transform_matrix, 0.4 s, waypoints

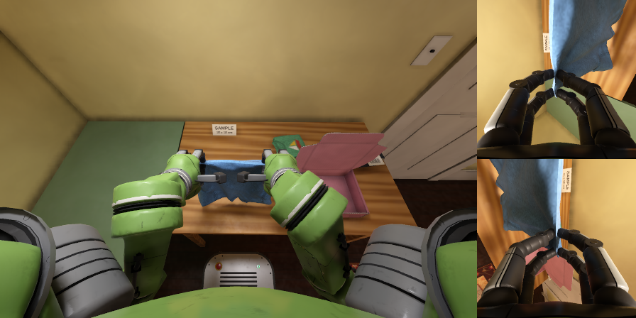R 347 -88 385, 69 0 -72, 72 0 69, 0, tips 19 -8 146, 18 8 147, -18 8 147, -18 -7 147. L 346 114 386, 70 0 -72, -72 0 -70, 0, tips 18 6 147, 18 -10 147, -18 -9 148, -18 7 147. Base. Head 0 57. Camera 100 0 795, 54 0 -84, 0 -100 0
right matrix: 0.000 0.721 0.693 0.347 1.000 0.000 0.001 -0.088 0.001 0.693 -0.721 0.385; gripper: 0.000; thumb: 0.019 -0.008 0.146; index: 0.018 0.008 0.147; middle: -0.018 0.008 0.147; ring: -0.018 -0.007 0.147
left matrix: -0.003 -0.717 0.697 0.346 -1.000 0.004 -0.001 0.114 -0.002 -0.697 -0.717 0.386; gripper: 0.000; thumb: 0.018 0.006 0.147; index: 0.018 -0.010 0.147; middle: -0.018 -0.009 0.148; ring: -0.018 0.007 0.147
base: 0.000 0.000 0.000
head: 0.000 0.998

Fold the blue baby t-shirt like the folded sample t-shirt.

right matrix: 0.000 0.720 0.694 0.347 1.000 0.000 0.001 -0.088 0.001 0.694 -0.720 0.386; thumb: 0.019 0.022 0.128; index: 0.018 -0.032 0.118; middle: -0.018 -0.033 0.117; ring: -0.018 0.033 0.117
left matrix: -0.003 -0.716 0.698 0.346 -1.000 0.003 -0.001 0.114 -0.002 -0.698 -0.716 0.386; thumb: 0.018 -0.024 0.128; index: 0.018 0.032 0.118; middle: -0.018 0.035 0.116; ring: -0.018 -0.034 0.117
head: 0.002 0.998
